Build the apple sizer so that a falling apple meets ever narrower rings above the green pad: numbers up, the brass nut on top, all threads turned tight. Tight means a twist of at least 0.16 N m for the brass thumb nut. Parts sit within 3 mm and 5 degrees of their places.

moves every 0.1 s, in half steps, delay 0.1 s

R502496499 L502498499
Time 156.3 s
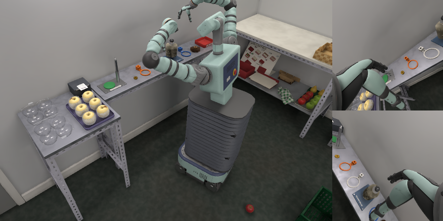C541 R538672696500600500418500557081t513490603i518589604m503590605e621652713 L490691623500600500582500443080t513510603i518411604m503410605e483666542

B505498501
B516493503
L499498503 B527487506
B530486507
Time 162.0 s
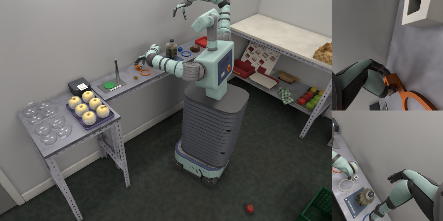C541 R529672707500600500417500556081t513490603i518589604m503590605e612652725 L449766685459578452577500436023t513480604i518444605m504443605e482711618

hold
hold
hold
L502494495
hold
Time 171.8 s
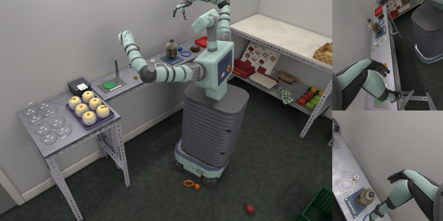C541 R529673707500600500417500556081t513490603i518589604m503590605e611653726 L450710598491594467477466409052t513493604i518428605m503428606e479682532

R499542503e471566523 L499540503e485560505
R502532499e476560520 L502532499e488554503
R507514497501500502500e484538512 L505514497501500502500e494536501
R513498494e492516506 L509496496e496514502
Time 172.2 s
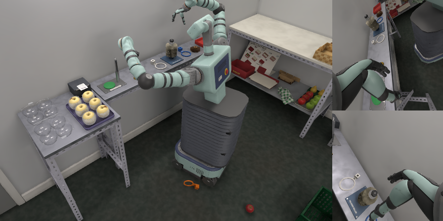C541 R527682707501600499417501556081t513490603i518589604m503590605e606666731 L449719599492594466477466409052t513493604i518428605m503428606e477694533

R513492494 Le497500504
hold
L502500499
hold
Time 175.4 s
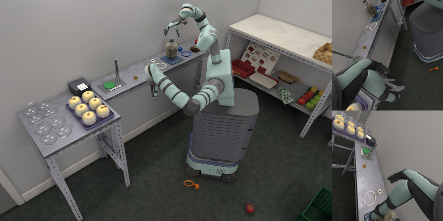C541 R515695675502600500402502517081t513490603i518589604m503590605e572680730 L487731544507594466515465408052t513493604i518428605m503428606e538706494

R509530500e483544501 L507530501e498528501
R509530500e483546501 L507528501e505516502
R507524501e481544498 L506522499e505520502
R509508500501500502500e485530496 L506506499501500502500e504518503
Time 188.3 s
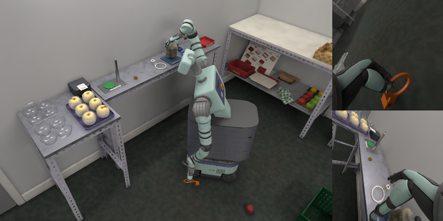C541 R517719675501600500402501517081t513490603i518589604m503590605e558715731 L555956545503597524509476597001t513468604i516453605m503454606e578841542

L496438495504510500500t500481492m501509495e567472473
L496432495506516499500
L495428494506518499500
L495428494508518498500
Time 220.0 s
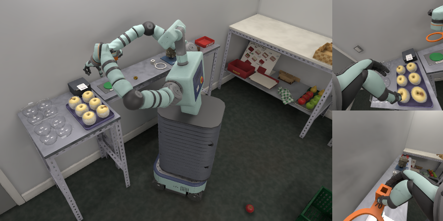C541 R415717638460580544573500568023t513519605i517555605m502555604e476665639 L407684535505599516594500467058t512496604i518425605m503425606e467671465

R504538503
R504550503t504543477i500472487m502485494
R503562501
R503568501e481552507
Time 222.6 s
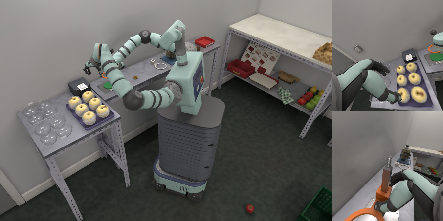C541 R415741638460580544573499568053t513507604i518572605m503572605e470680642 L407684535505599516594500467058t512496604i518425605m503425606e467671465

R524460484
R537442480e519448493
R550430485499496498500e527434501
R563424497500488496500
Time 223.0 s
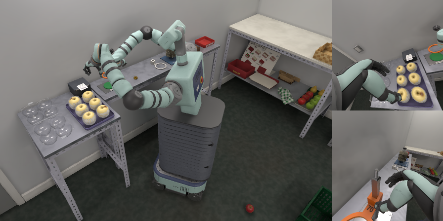C541 R421732635459580544573500569052t513507604i518572605m503572605e473673642 L407684535505599516594500467058t512496604i518425605m503425606e467671465

R568426512499480494500
R564438523500474491500
R558448530499470489500
R553458532498468487500
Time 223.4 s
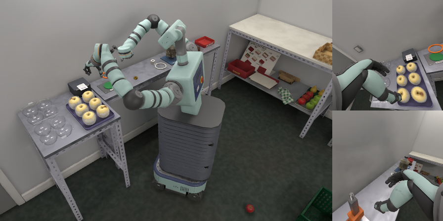C541 R434718637456582536560496580052t513507604i518572605m503572605e483657649 L408684535505599516594500467058t512496604i518425605m503425606e467671465

R548464537499466489500
R547468539499466489500
R548470541499466489500
R546472545501468488500
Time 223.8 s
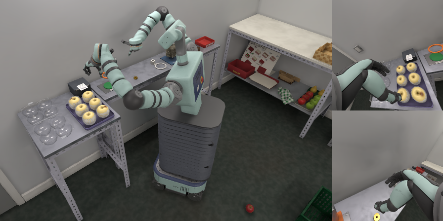C541 R445710645455586524536493593052t513507604i518572605m503572605e498649662 L407684535505599516594500467058t512496604i518425605m503425606e467671465

R545476547501468488500e574500562
R544480550499466489500e577514570
R543484553499466489500e582524570
R541486554499468489500
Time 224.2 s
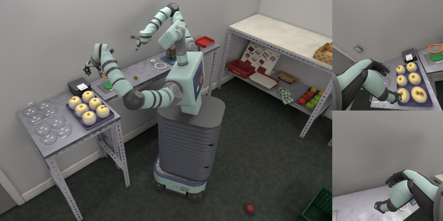C541 R454706655457590512510492599052t513507604i518572605m503572605e515649677 L407684535505599516594500467058t512496604i518425605m503425606e467671465

R539488554499468489500
R537490555499466489500
R536494556499466489500
R534496557499468489500
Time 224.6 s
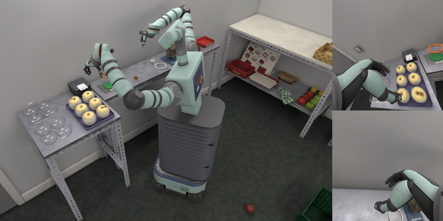C541 R462704667463593501483493598052t513507604i518572605m503572605e536657691 L408684535505599516594500467058t512496604i518425605m503425606e467671465

R532498558500468491500
R533498560500466491500
R533500560499466489500
R533502560501466488500
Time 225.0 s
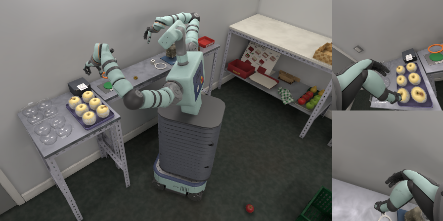C541 R469704679471595491458496591052t513507604i518572605m503572605e555673698 L408684535505599516594500467058t512496604i518425605m503425606e467671465

R533502564502468490500
R536502571500472491500
R538504575501478493500
R533506564500486496500
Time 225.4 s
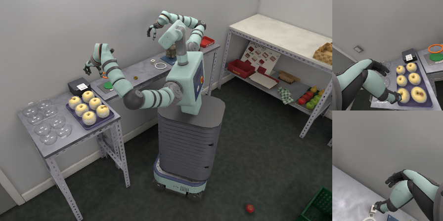C541 R477706695481597486438500578052t513507604i518572605m503572605e568687699 L408684535505599516594500467058t512496604i518425605m503425606e467671465

R525504543501494497500
R514500520
hold
hold
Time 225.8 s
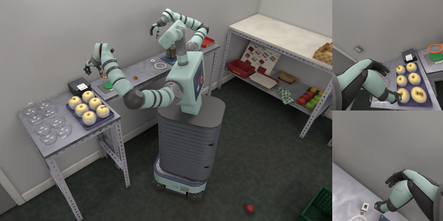C541 R481707703483597485434500575052t513507604i518572605m503572605e573692698 L408684536505599516594500467058t512496604i518425605m503425606e467671465

R501496497
hold
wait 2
R501496497
hold
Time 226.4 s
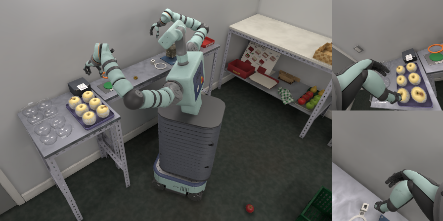C541 R481707703483597485435500576052t513507604i518572605m503572605e573692698 L408684536505599516594500467058t512496604i518425605m503425606e467671465

hold
hold
B499498500
B495492500
B490482500
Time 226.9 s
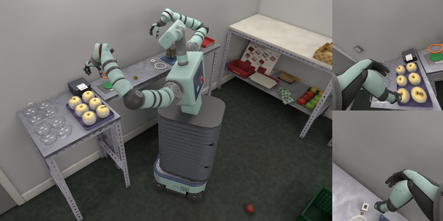C541 R481707703483598485435500576052t513507604i518572605m503572605e573692698 L408684536505599516594500467058t512496604i518425605m503425606e467671465

B484472501
B480464501
B476458500
B472452500
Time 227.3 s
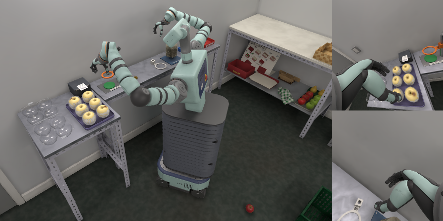C541 R491706711483598485434500576052t513507604i518572605m503572605e584692706 L417684543505598516595500467058t512496604i518425605m503425606e477671474

B469447501
B468444501
B468443500
B468444500
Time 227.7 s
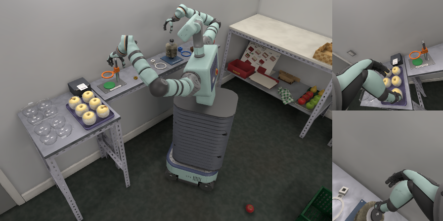C541 R511707728483598485434500575052t513507604i518572605m503572605e603692724 L438684561505599516595500468058t512496604i518425605m503425606e498671491

B469446501
B471449501
B474454501
B477460500
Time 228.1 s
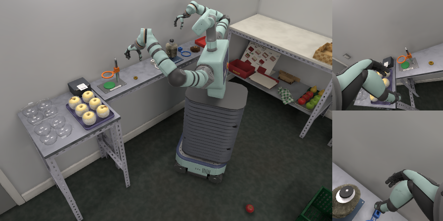C541 R532707747483597485434500575052t513507604i518572605m503572605e623692742 L459683580505599516595500468058t512496604i518425605m503425606e519671509

B482468500
B487477500
B492486500
hold
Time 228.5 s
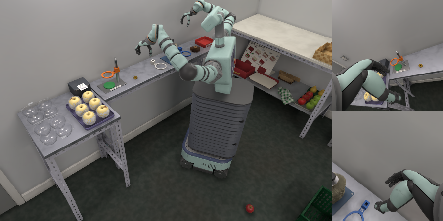C541 R545707759483597485434500575052t513507604i518572605m503572605e636691753 L472683591505599516595501468058t512496604i518425605m503425606e531671520

hold
hold
hold
hold
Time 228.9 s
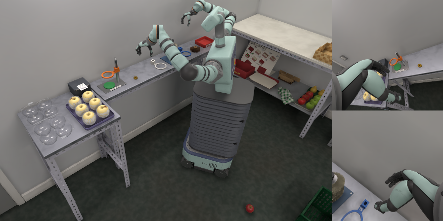C541 R544707758484598485434500575052t513507604i518572605m503572605e637692754 L472684591505599516595500468058t512496604i518425605m503425606e533671521

hold
hold
hold
R499500498
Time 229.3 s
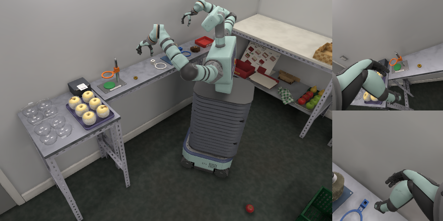C541 R545707759483597485434500575052t513507604i518572605m503572605e637692754 L473684591505599516595500468058t512496604i518425605m503425606e533671521

R496520500
R492546502
R491572509
R490590516
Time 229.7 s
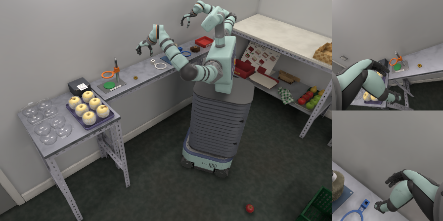C541 R544712759484598485434500575052t513507604i518572605m503572605e638692754 L472684591505599516595500468058t512496604i518425605m503425606e533671521

R491598518
R492598515e502488499
R491596513e490472502
R492590511e477468507
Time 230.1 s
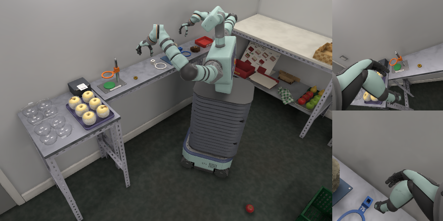C541 R541734763484597485434501575052t513507604i518572605m503572605e639692753 L473684591505599516595500468058t512496604i518425605m503425606e533671521

R494570507e475474508
R498548505e477482507
R501524502
R502504499
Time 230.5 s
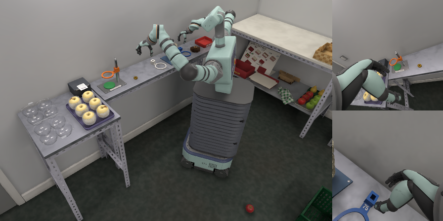C541 R540750765484598485434501575052t513507604i518572605m503572605e634687755 L472684591505599516595500468058t512496604i518425605m503425606e533671521

hold
hold
R498514496t500504500i500497500m500497500
R496534495t500506500i500495500m500495500
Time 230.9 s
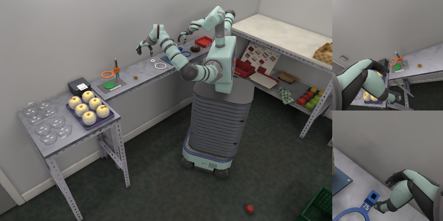C541 R539752765483597485434500575052t513507604i518572605m503572605e634686755 L473684591505599516595500468058t512496604i518425605m503425606e533671521

R493544494501500502500t500506500
R492546493t500505500i500495500m500495500
R494538492t500504500i500495500m500495500
R497524493t500503500i500495500m500495500
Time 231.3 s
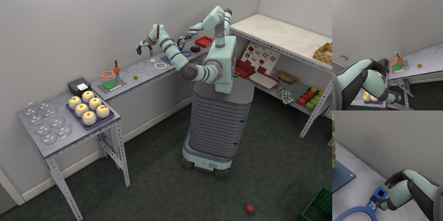C541 R538762764483597485434500575040t513514604i518566605m503566605e628685757 L472684591505599516595500468058t512496604i518425605m503425606e533671521

R500510496t500503500i500495500m500495500
Rt500503500i500495500m500495500
Rt499503500i500495500m500495500
Rt499503500i500495500m500495500
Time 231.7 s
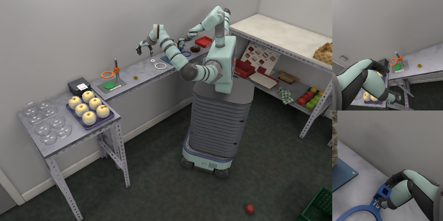C541 R537765763483597485434500575031t513517604i518560605m503560605e624684758 L473684591505599516595500468058t512496604i518425605m503425606e533671521

Rt500503500i500494500m500495500
Rt500501500i500499500m501500500
Rt501517496i499490497m500496498
Rt503533488i499480492m500490496
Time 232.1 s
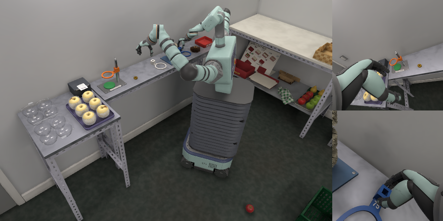C541 R537765763483597485434500575028t513517604i518557606m504557605e624684758 L472684591505599516595500468058t512496604i518425605m503425606e533671521

Rt505542479i499473487m500486494
Rm501486494
Rt506541479i499472486m501484493
hold
R504492498
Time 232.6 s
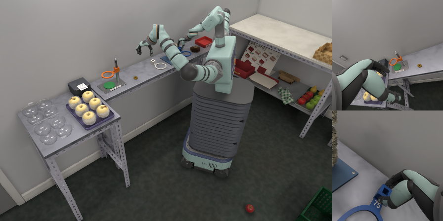C541 R537765763483597485434500575024t512520604i517556605m504557605e624684758 L473684591505599516595500468058t512496604i518425605m503425606e533671521

R505472496
R506444490500502500500
R514420482500508500500
R518404474500514500500
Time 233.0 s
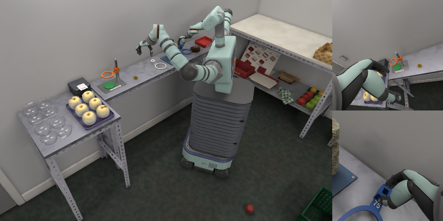C541 R538757762482597486436500576024t512520604i518556605m504556605e629685756 L472684591505599516595500468058t512496604i518425605m503425606e533671521

R519402469500522500500
R514406469500532500500
R510416469500536500500
R505422469500536500500
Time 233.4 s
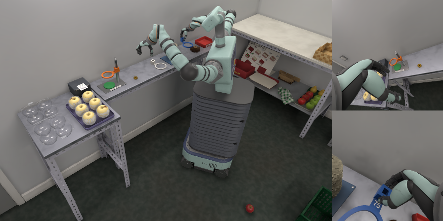C541 R542736756480597490452499588024t512520604i518556605m504556605e636686754 L473684591505599516595500468058t512496604i518425605m503425606e533671521

R502426466500538500500
R496428464500538500500
R489430463500538500500
R483432459500538500500
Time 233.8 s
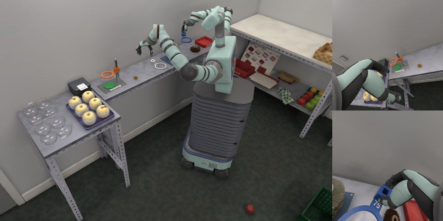C541 R541721749477597496478499598024t512520604i518556605m504556605e628681756 L473684591505599516595500468058t512496604i518425605m503425606e533671521

R472438456500538500500
R466444452500538500500e399442488
R459450451500538500500e399436475
R455456453500538500500e404434461
